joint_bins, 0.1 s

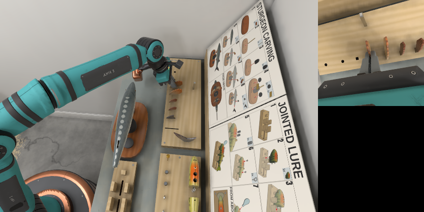R joints 13 18 85 -22 61 -124, 859 -265 910, 20 -38 -90, -88 -48 0, 3. Base. Camera 390 -524 1645, 40 30 -87, 56 -83 -3

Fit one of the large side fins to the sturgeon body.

127 125 128 127 128 133 0 128 128 128
